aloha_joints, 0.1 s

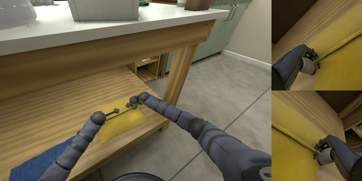R joints 44 24 -54 72 33 -52 24, 649 -132 257, 1 1 -100, 96 28 1, 6, tips 17 43 120, 21 62 124, 4 66 124, -13 66 121, -28 68 110. L joints 28 12 -43 88 -4 -80 58, 577 98 257, 1 0 -100, -96 -29 -1, 8, tips 17 -42 119, 21 -63 123, 4 -67 123, -12 -67 122, -28 -69 109. Torso joints 190. Base. Head -14 42. Camera 130 -20 909, 72 -18 -67, -24 -97 0
[0.488, 0.213, -0.747, 1.535, -0.071, -1.403, 1.018, 0.08, 0.017, -0.042, 0.119, 0.021, -0.063, 0.123, 0.004, -0.067, 0.123, -0.012, -0.067, 0.122, -0.028, -0.069, 0.109, 0.763, 0.421, -0.942, 1.265, 0.569, -0.915, 0.425, 0.07, 0.017, 0.043, 0.120, 0.021, 0.062, 0.124, 0.004, 0.066, 0.124, -0.013, 0.066, 0.121, -0.028, 0.068, 0.110, 0.190, 0.000, 0.000, 0.000, -0.243, 0.732]

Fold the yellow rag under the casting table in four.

[0.480, 0.213, -0.750, 1.533, -0.070, -1.403, 1.019, 0.00, 0.017, -0.045, 0.119, 0.021, -0.059, 0.122, 0.004, -0.065, 0.124, -0.012, -0.065, 0.122, -0.028, -0.066, 0.109, 0.755, 0.423, -0.944, 1.264, 0.569, -0.915, 0.426, 0.00, 0.016, 0.047, 0.119, 0.020, 0.056, 0.123, 0.004, 0.063, 0.124, -0.013, 0.063, 0.121, -0.028, 0.065, 0.110, 0.190, 0.000, 0.000, 0.000, -0.246, 0.733]
